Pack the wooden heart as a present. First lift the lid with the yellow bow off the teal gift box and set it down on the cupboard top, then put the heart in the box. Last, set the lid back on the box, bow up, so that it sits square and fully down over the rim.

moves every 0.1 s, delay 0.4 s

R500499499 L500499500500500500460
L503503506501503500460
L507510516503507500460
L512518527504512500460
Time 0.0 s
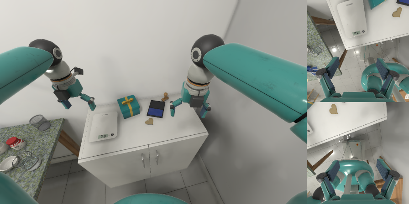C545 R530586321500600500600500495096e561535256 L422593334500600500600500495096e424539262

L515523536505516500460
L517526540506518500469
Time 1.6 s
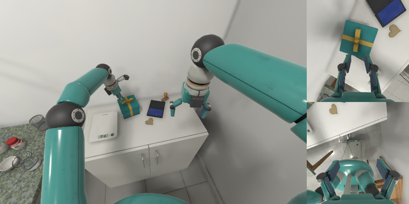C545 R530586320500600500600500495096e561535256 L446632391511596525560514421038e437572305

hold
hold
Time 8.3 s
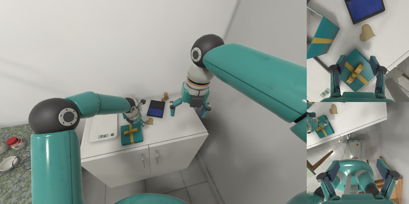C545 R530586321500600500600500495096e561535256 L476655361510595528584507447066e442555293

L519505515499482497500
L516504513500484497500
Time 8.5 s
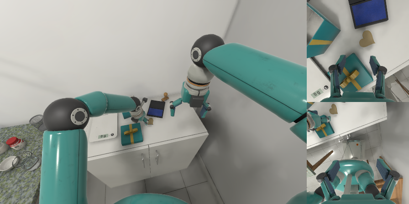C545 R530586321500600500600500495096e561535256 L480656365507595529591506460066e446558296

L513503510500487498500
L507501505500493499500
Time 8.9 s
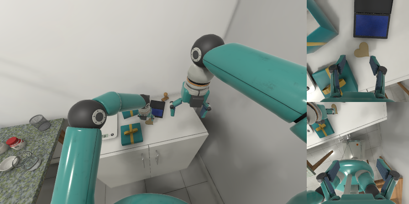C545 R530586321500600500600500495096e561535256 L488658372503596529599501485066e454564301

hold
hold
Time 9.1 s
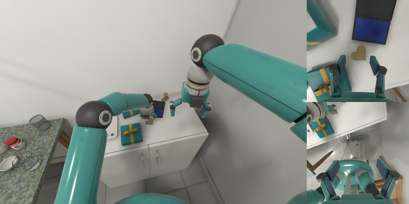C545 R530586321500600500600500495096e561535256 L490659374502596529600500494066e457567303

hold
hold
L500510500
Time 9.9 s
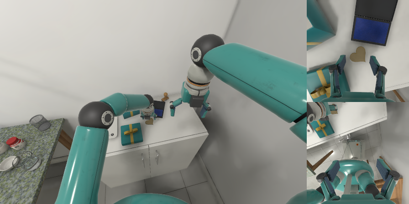C545 R530586321500600500600500495096e561535257 L490662374502596529600500494066e458568304

L500502500
hold
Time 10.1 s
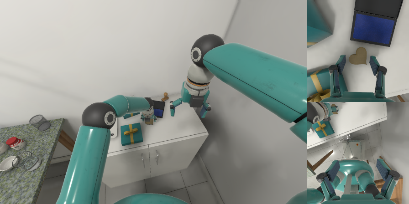C545 R530586321500600500600500495096e561535256 L490667374502596529600500494066e458571305

hold
L500499499
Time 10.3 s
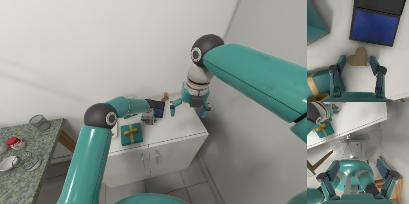C545 R530586321500600500600500495096e561535256 L491670374502596529600500494066e459573306

L500499499500500500484
hold
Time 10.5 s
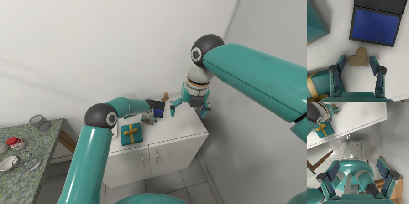C545 R530586321500600500600500495096e561535256 L491670374502596529600500494066e459573306

L500498500
hold
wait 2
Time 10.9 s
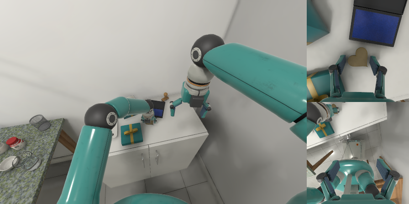C545 R530586321500600500600500495096e561535256 L491670374502596529600500494066e459573306

L500499499500500500495
hold
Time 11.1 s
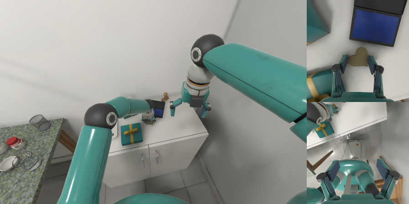C545 R530586321500600500600500495096e561535257 L490670374502596529600500494055e459573307

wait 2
L500499500
hold
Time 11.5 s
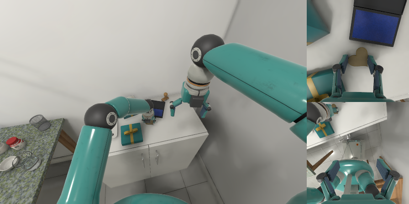C545 R530586321500600500600500495096e561535256 L491670374502596529600500494055e459573306

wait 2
L500488500
L499476500500502500500
L495462503500504500500
L490454506500505500500
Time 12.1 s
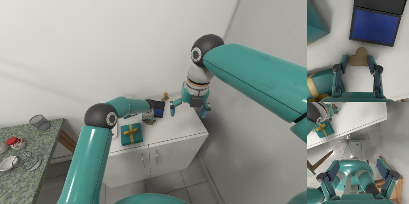C545 R530586321500600500600500495096e561535256 L491670374502596529600500494055e459573306

L482453513500506500500
L473458519500507500500
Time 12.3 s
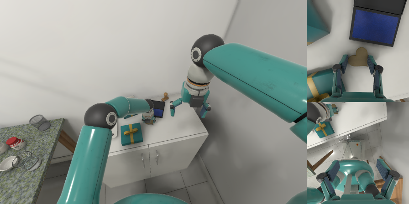C545 R530586321500600500600500495096e561535256 L490669374502596529600500494055e458572306

L465466525500507500500
L459475529500507500500
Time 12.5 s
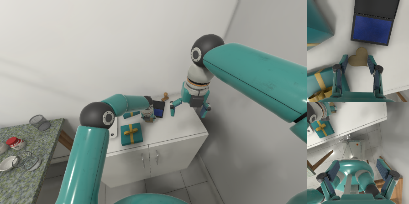C545 R530586321500600500600500495096e561535256 L490661374502596529600500491055e457569304

L457483531500507500500
L456489532500507500500
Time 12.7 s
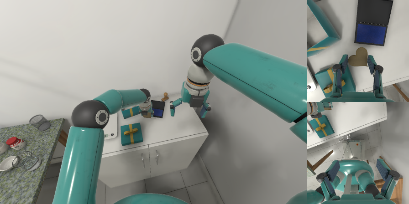C545 R530586321500600500600500495096e561535257 L486651377504596529599500487055e454565302

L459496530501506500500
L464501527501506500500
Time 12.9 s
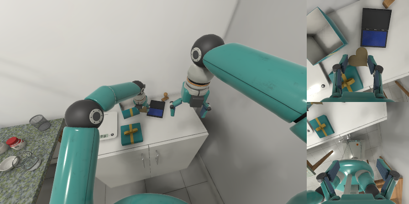C545 R530586321500600500600500495096e561535256 L479643382505596529598500481055e451565302

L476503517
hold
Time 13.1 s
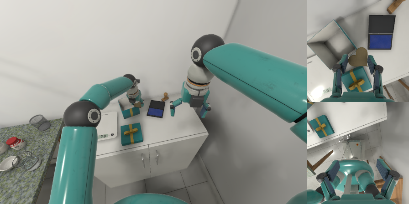C545 R530586321500600500600500495096e561535256 L469640389507596528597500476055e447569304

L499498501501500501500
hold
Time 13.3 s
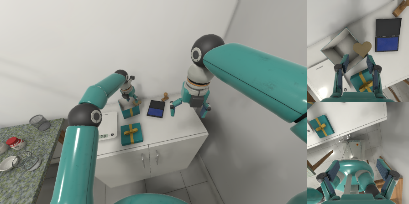C545 R530586321500600500600500495096e561535256 L460639395509596527596499472050e445576308

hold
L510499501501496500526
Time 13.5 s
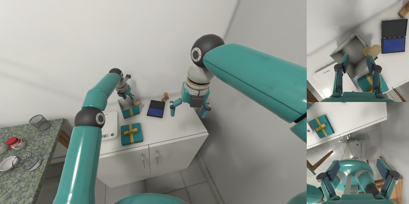C545 R530586321500600500600500495096e561535256 L455640399510596527595499468050e444584311

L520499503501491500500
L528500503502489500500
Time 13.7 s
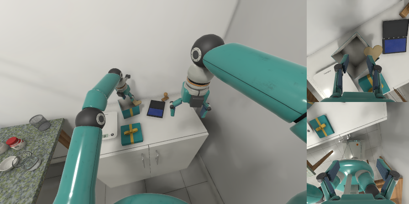C545 R530586321500600500600500495096e561535256 L454640399509596527595500468050e444584312

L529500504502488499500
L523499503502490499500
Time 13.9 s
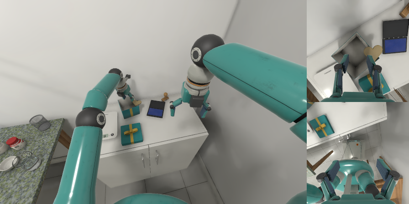C545 R530586321500600500600500495096e561535256 L454640400509596528595500468050e445584312

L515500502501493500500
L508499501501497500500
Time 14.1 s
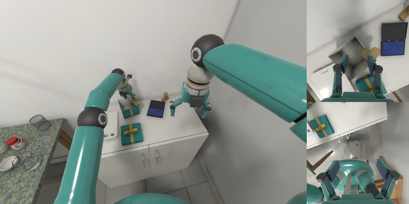C545 R530586321500600500600500495096e561535256 L458640400508595529597500474058e447584312

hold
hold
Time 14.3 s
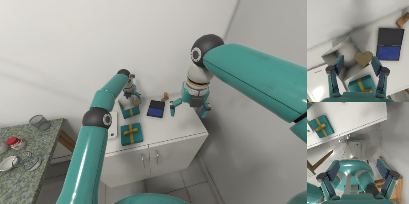C545 R530586321500600500600500495096e561535256 L464641401505595531599500483076e451585312

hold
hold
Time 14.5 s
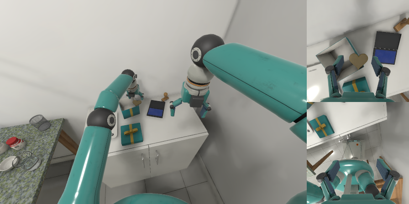C545 R530586321500600500600500495096e561535256 L468641402504595532599500488076e454586312

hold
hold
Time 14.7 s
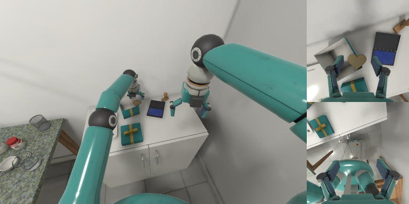C545 R530586321500600500600500495096e561535256 L469641402504595532599500489076e454586312

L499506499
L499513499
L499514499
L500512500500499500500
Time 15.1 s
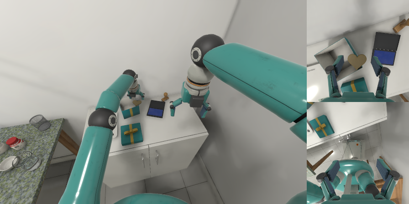C545 R530586321500600500600500495096e561535256 L469641402504595532599500489076e454586312

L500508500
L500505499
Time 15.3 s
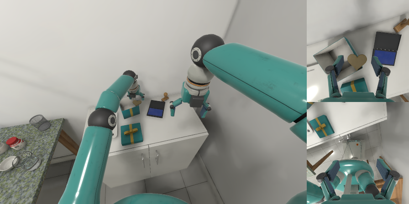C545 R530586321500600500600500495096e561535256 L468643402504595532599500489076e454586312

hold
L500499499
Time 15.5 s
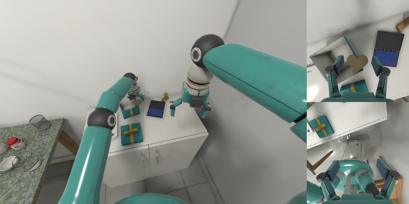C545 R530586321500600500600500495096e561535256 L468646402504595532599500489076e453586312

hold
hold
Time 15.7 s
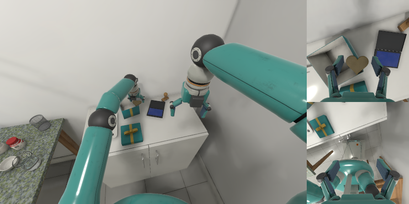C545 R530586321500600500600500495096e561535256 L468648402503595532599500490076e453587313

L500499500500500500484
hold
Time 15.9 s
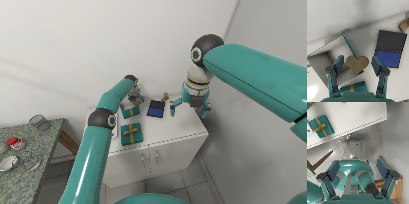C545 R530586321500600500600500495096e561535256 L468649402503595532599500490076e453587313

hold
hold
hold
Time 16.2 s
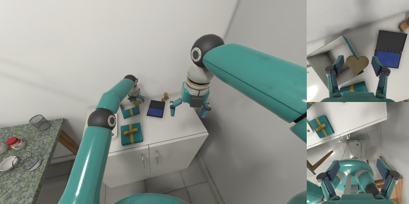C545 R530586321500600500600500495096e561535256 L468649402503595532599500490076e453587313

hold
L500498499
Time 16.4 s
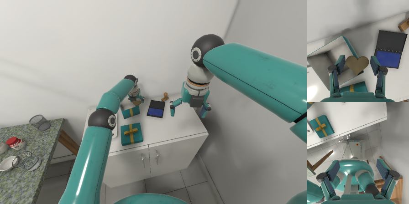C545 R530586321500600500600500495096e561535256 L468649402503595532599500490064e453587313

hold
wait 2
L499492499500501500500
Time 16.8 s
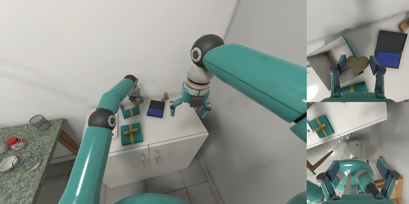C545 R530586321500600500600500495096e561535256 L468649402503595532599500490064e453587313

L496485499500503500500
L486484499500507500500
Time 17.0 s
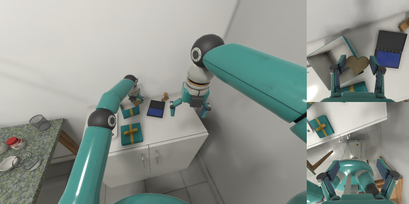C545 R530586321500600500600500495096e561535256 L468649402503595532599500490064e453587313

L475489498500510500500
L470493498500511500500
L472497498500511500500
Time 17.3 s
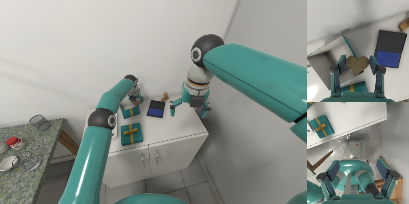C545 R530586321500600500600500495096e561535256 L468648402504595532599500489064e453587313

L479499498500509500500
L486499499500506500500
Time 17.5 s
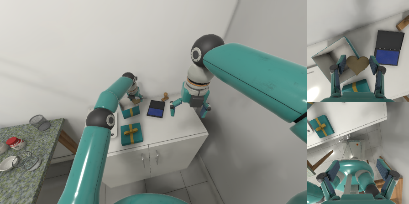C545 R530586321500600500600500495096e561535256 L466645402505595532599500485064e451585312

L493499499
hold
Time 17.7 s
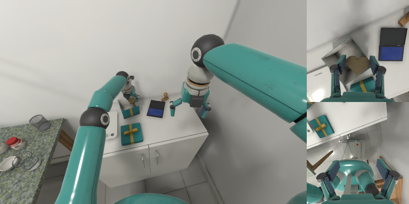C545 R530586321500600500600500495096e561535256 L460643401508595532597500476064e447584312

hold
L500498500
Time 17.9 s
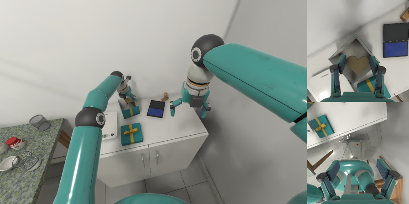C545 R530586321500600500600500495096e561535256 L455643401510595531595500469064e444584311

hold
hold
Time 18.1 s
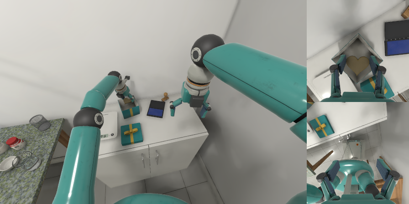C545 R530586321500600500600500495096e561535256 L453643401511595531594500467064e443584311

hold
L500512500
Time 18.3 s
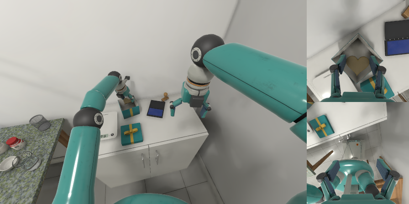C545 R530586321500600500600500495096e561535256 L453643401511595531595500467064e443584311

L501527501
L501540502
L501544503
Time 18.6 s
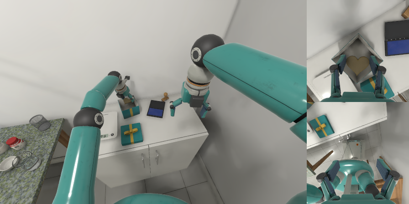C545 R530586321500600500600500495096e561535256 L453643401511595531595500467064e443584311

L501540502
L501530502
